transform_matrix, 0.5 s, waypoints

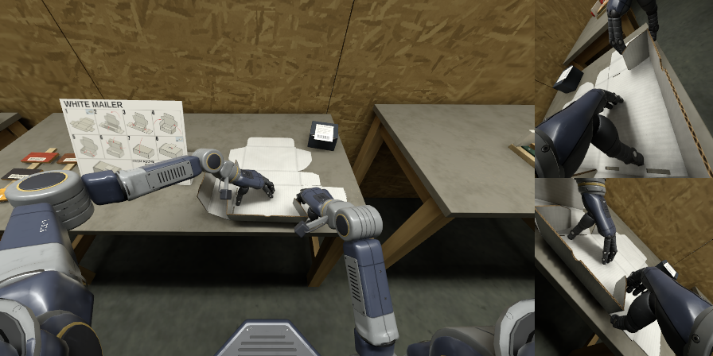R 449 -117 54, 19 6 -98, 93 30 20, 54, tips 15 13 124, 21 81 126, 4 81 126, -12 82 122, -27 84 109. L 530 45 13, 1 -3 -100, -28 96 -3, 96, tips 16 14 121, 21 -106 124, 3 -112 125, -13 -107 121, -28 -102 104. Base. Head 0 48. Camera 108 1 590, 67 0 -74, 0 -100 0
right matrix: -0.302 0.934 0.188 0.449 0.953 0.296 0.060 -0.117 0.000 0.197 -0.980 0.054; gripper: 0.054; thumb: 0.015 0.013 0.124; index: 0.021 0.081 0.126; middle: 0.004 0.081 0.126; ring: -0.012 0.082 0.122; little: -0.027 0.084 0.109
left matrix: -0.959 -0.283 0.015 0.530 -0.284 0.958 -0.031 0.045 -0.006 -0.034 -0.999 0.013; gripper: 0.096; thumb: 0.016 0.014 0.121; index: 0.021 -0.106 0.124; middle: 0.003 -0.112 0.125; ring: -0.013 -0.107 0.121; little: -0.028 -0.102 0.104
base: 0.000 0.000 0.000
head: 0.000 0.836

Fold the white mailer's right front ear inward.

right matrix: -0.309 0.885 0.349 0.401 0.951 0.287 0.113 -0.081 0.000 0.367 -0.930 0.037; index: 0.021 0.082 0.125; middle: 0.004 0.082 0.125
left matrix: -0.959 -0.285 -0.008 0.527 -0.285 0.959 -0.003 0.047 0.009 -0.001 -1.000 -0.002; gripper: 0.093; thumb: 0.018 0.008 0.123; middle: 0.002 -0.107 0.126; little: -0.028 -0.104 0.102
base: 0.000 0.000 0.001
